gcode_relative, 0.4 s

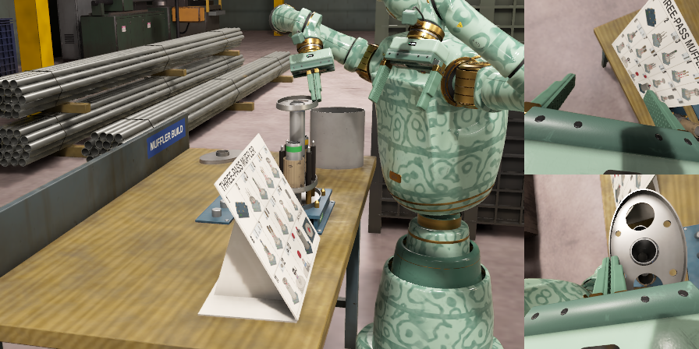R 407 5 325, 11 53 -84, 86 -48 -19, 1. L 442 449 388, 50 16 -85, 30 -95 0, 110. Base. Camera 1129 1540 602, -33 -90 -28, -94 35 -1

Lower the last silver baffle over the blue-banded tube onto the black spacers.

T1 G91 G1 X-0.4 Y0.1 Z-51.8 A0.0 B0.0 C0.0 S0.0
